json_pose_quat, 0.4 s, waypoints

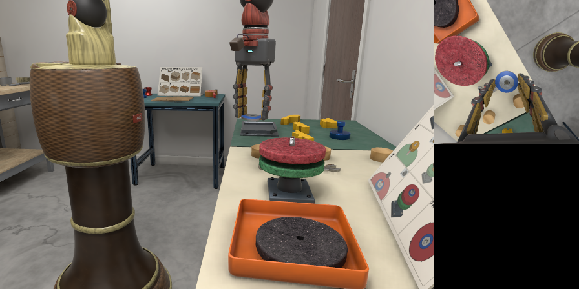R 665 -205 182, -1 0 -100, -94 34 1, 56. Camera 800 -1010 324, -27 92 -28, 96 28 0
{"arm": {"position": [0.665, -0.205, 0.182], "rotation": [0.002, 0.575, -0.818, -0.004], "gripper": 0.056}}

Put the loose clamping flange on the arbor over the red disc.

{"arm": {"position": [0.751, -0.276, 0.188], "rotation": [0.001, 0.565, -0.825, -0.005], "gripper": 0.048}}
